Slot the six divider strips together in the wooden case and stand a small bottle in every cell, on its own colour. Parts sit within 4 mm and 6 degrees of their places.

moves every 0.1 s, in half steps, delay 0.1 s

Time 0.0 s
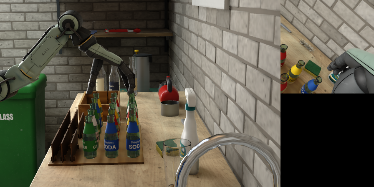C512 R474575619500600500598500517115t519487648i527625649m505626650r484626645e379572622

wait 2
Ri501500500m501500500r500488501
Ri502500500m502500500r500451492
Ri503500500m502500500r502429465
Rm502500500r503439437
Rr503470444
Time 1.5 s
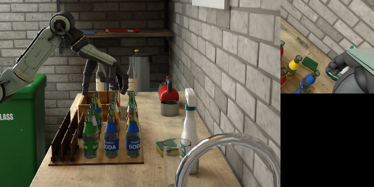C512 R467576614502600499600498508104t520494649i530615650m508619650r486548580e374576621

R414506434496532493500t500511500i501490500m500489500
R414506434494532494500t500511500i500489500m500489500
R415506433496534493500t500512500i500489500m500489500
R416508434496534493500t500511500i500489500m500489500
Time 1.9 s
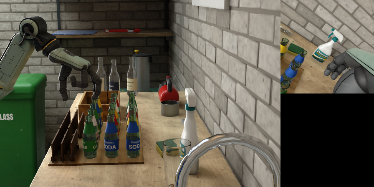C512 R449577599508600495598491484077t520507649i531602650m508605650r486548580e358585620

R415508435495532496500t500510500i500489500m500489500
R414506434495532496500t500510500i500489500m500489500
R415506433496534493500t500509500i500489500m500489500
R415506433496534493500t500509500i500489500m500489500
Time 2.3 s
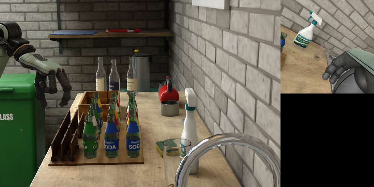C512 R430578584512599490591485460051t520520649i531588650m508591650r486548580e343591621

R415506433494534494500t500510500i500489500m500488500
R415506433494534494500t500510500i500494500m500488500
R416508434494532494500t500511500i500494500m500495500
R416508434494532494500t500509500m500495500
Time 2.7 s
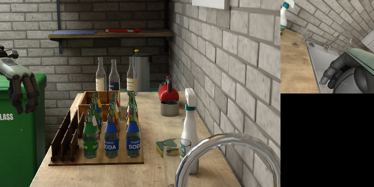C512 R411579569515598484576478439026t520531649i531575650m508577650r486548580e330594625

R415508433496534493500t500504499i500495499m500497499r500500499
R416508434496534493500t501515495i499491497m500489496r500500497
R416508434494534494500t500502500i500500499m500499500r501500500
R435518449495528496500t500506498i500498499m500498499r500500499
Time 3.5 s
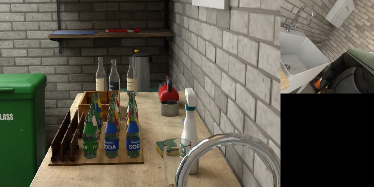C512 R382586547514595473544470416000t521550645i530566648m508567648r487549577e314596636

hold
hold
Ri500501500
hold
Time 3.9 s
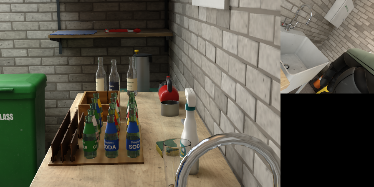C512 R383586546514595473544469415011t520541648i531571650m508571650r487548580e314596636

B501500504
B502500510
R500500500 B502500517
B503500523
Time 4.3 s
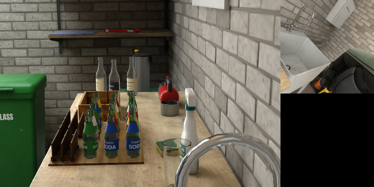C512 R385586548514595473546469416012t520541648i531572650m508572650r487548580e314596636

B505500528
R501500502 B506500534
B506500540
R501500502 B507500545
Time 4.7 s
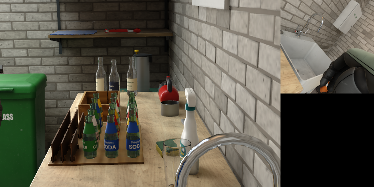C512 R394586558517595475553469421012t520541648i531572650m508572650r487548580e316596638

B508500549
B508500554
R501500502 B509501558
B510501560
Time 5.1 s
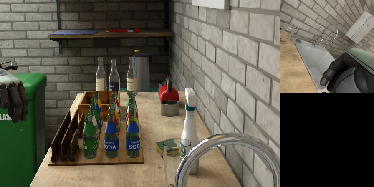C512 R408586575521595478565469430012t520541648i531572650m508572650r487548580e318596642

B510501562
B510501564
B511501566
B511501567
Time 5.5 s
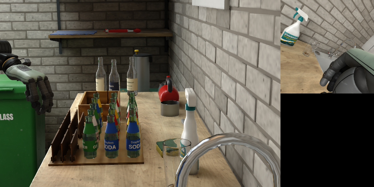C512 R421586600525595482577469445012t520541648i531572650m508572650r487548580e319596647

B511501568
B510501567
B510501566
B510501564
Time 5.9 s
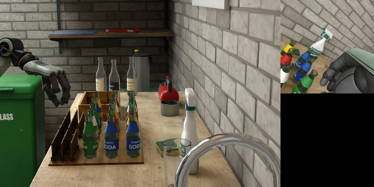C512 R430587628528595487587469462012t520541648i531572650m508572650r487548580e320596653

B510501562
B510501559
B509501556
B508501552
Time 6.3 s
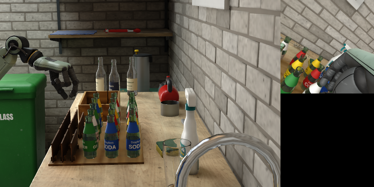C512 R432586652530595492592469477012t520541648i531572650m508572650r487548580e320596659

B507501549
B507501544
B506501538
B505501532
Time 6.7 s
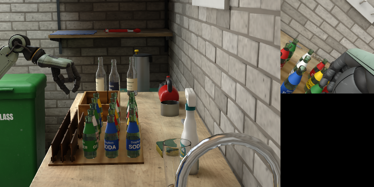C512 R430586675530595497595469493012t520541648i531572650m508572650r487548580e319596663

B504500527
R501500497 B503500522
B502500516
R501498497 B502500509
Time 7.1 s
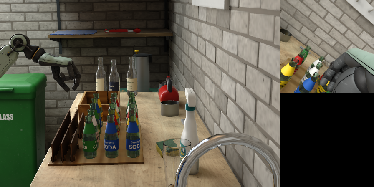C512 R428587686531595500595469501012t520541648i531572650m508572650r487548580e318596665

hold
R500500500
hold
hold
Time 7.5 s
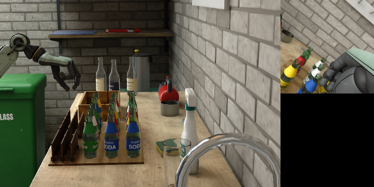C512 R428586687531595500595469502012t520541648i531572650m508572650r487548580e318596666

hold
hold
R494516501
R484534501501498497500
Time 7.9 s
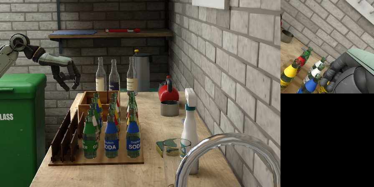C512 R428587687531595500595469501012t520541648i531572650m508572650r487548580e318596666

R474552500500498493500
R468568499500498493500
R468576501500496493500
R475574501500496493500
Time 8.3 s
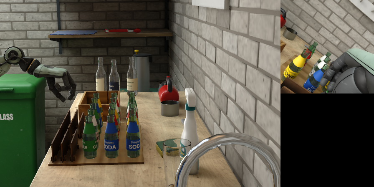C512 R423600687534594501594466503012t520541648i531572650m508572650r487548580e302594662

R486558500501498494500
R493540500
R497520499
hold
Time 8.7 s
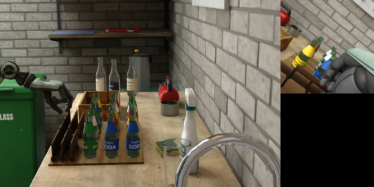C512 R420611687537593502593463504012t520541648i531572650m508572650r487548580e291591659

hold
R503512501
R504528502499502498500
R503536501
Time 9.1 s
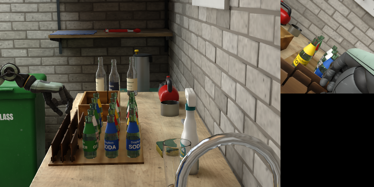C512 R420613687537593502593463504012t520541648i531572650m508572650r487548580e290591659

R501536502
R500532500
R500524500
R500514500
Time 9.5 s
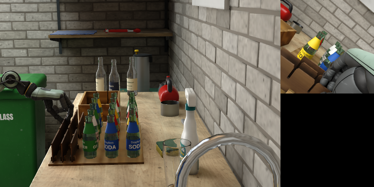C512 R420620688538593501592462504012t520541648i531572650m508572650r487548580e289591658

hold
hold
R500500500
Rt500501500i500499500m500499500
Rt500504500i500495500m500495500
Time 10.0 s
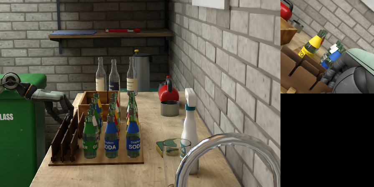C512 R420622688538593501592462504012t520541648i531572650m508572650r487548580e289591658

hold
Rt500504500i500495500m500495500
Rt500503500i500495500m500495500
Rt500499500i500495500m500495500
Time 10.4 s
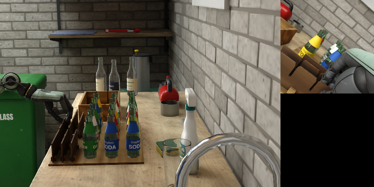C512 R420622688538593501592462504004t520544648i531567650m508567650r487548580e289591658

Rt500503499i499498499m500498499
Rt501513496i499496498m500496497r500501497
Rt502522492i498493496m499493495r500500496
Rt503522492i498491496m499492495
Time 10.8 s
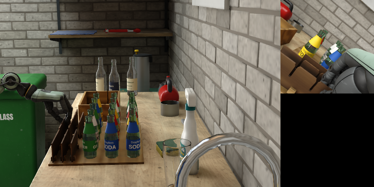C512 R420622688538593501592462504000t520545648i531565650m508565650r487549578e289591658

Rt502521492i498490496m499490495r500500497
Rr500500497
Rr500500497
Rr500501497
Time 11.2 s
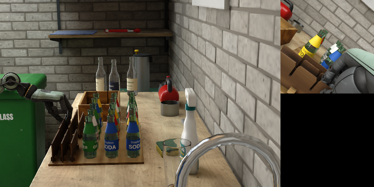C512 R420622688538593501593462504000t520547648i531565650m508565649r487548574e289591658

Rr500501497
hold
R500494500500500504500r500501497
R499486498501500509500
R497476499500500514500
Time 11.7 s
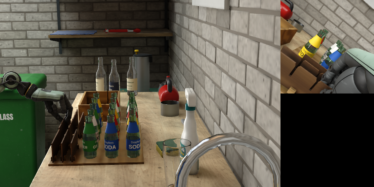C512 R420621688535594501593465504000t520547648i531565650m508565649r487550570e289591658

R494464501499500517500r500501498
R493450507499500522500
R492440517499500524500
R493454545498500515500
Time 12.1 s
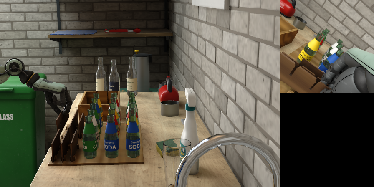C512 R418612689522598501597478504000t519546648i531564649m508564649r486551568e297593660

R496474576
R496484592499500503500
R496486599
R498486603
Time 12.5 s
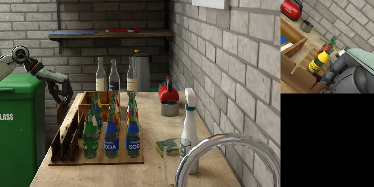C512 R417606705517599500598483504000t519546648i531564649m508564649r486551567e310595661

R498484603
R503484602
R509486601500500500500
R518486600498500501500
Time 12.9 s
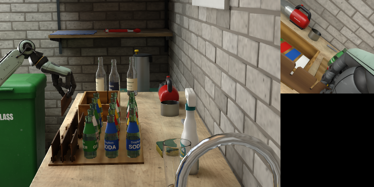C512 R417603728517599499598483503000t520546648i531564649m508564649r486551567e323596670

R524484598
R533484595
R543486591
R551486589
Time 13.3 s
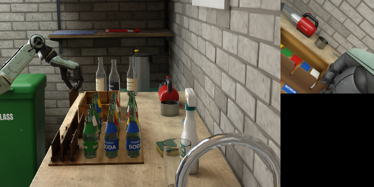C512 R423600750517599498599484503000t520546648i531564649m508564649r486551567e336593686

R555488584501498502500
R556488583
R558488582500500500500
R549496566
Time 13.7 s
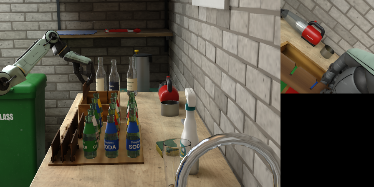C512 R436597769515599498599485504000t520546648i531564649m508564649r486551567e348585702

R532510544
R515514521
R505508504
hold
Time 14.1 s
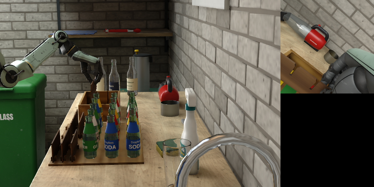C512 R442599778515599497599485504000t520546648i531564649m508564649r486551567e354579711

hold
hold
R502508499500498496500
R502514499499498494500
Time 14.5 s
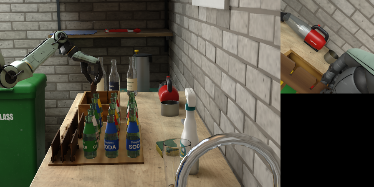C512 R442599777516599498599484504000t520546648i531564649m508564649r486551567e354579710

R499516498
R500514500
R501512502
R499508503
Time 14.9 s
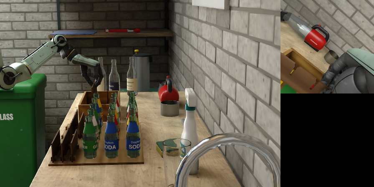C512 R442603777518598497598482505000t520546648i531564649m508564649r486551567e352580709

R499504506
R500502504
R501504502502500499500
R499508498
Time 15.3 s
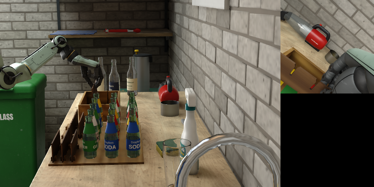C512 R442604778518598497598482505000t519546648i531564649m508564649r486551567e352580709

R498512497504498500500
R500516496504500500500
R501528494504500500500
R500540496
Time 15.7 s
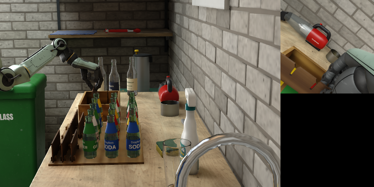C512 R442607778519598500598481504000t519546648i531564649m508564649r486551567e351582707

R500554496
R499560498
R499550498
R499534498
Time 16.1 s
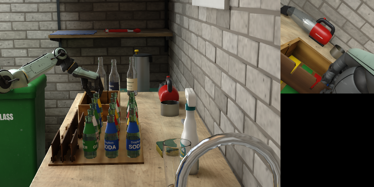C512 R442618777519598501598481505000t520546648i531564649m508564649r486551567e349583705

R499516498
hold
R500500500
hold
Rt502516494i498493497m500493497
Rt501505498i499498499m500498499
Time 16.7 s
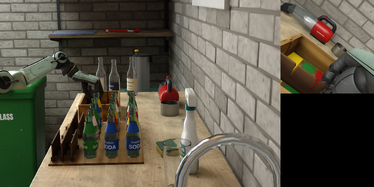C512 R442622777519598501598481504000t520546648i530564649m508564649r486551567e349584704

R500498500t500499500i500501500m500501500
R500496500
Ri500501500m500501500
R500496500t500499500i500501500m500501500
R500492500t500497500i500503500m500503500
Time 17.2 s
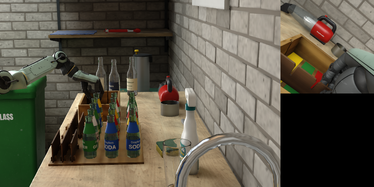C512 R442622777519598501598481504002t520544648i531566650m508566650r486551567e349584704

R500476500i500503500m500503500
R500460496i500504500m500504500r500499502
R497454476m500503500r500498506
R490458450501500497500i500502500r500497508
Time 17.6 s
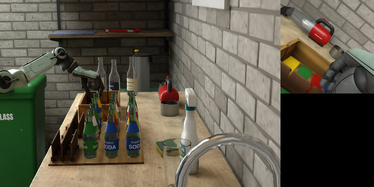C512 R442615776519598501598481504009t519542648i531570650m508570649r487550568e349584704

R487476423500500493500r500498508
R484494404500502493500m500501500r500500506
R483502397500502493500t500499500
R483502397499500491500r500500502
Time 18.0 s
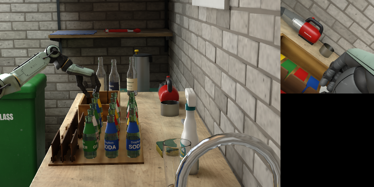C512 R440611761523597502597477504010t520542648i531571650m508571649r487548577e343589693

R481502398499500491500
R482502400499500491500r500500501
R484502399497502492500
R484502399499502494500
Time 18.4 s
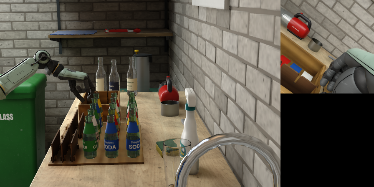C512 R435611736530595502595470504011t519541648i531571650m508572650r487548579e331595677

R484502399500500493500
R484500399499500491500
R481500398499502491500
R481502398499502491500
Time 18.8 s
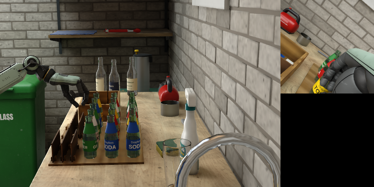C512 R432611713536593502593464504011t519541648i531571650m508572650r487549580e316596664

R482502400499502491500
R484502406500502493500
R489508429499500494500
R494514457
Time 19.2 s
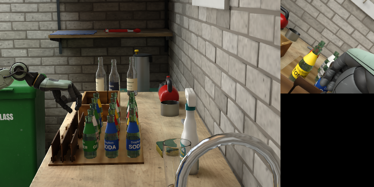C512 R428611692541591502591459503011t519541648i531571650m508572650r487549580e300594660

R497512480499502498500
hold
R500502500
hold
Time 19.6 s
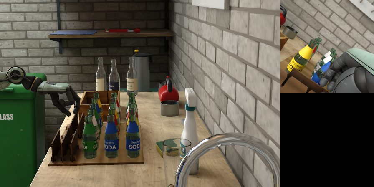C512 R428613688542591502591458503011t519541648i531571650m508572650r487549580e295593660

R500504500
R503518501
R504536502
R503542501
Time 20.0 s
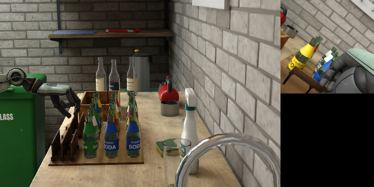C512 R428616688542591502591458503011t519541648i531571650m508572650r487549580e295593660

R503536501
R502520499
R500506500
hold
